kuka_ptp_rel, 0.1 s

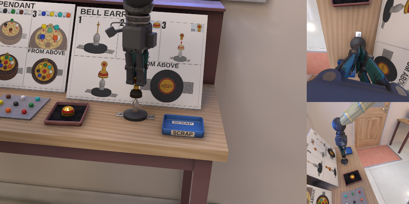R joints 132 14 42 105 -51 -54 -83, 700 0 116, 0 -1 -100, 62 79 -1, 3. Torso joints 528. Camera 454 -835 425, 31 86 -40, 95 -32 5

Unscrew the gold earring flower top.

PTP_REL {A1 -0.31, A2 0.27, A3 0.41, A4 -0.05, A5 -0.43, A6 -0.38, A7 -2.74}
GRIP(0.0)
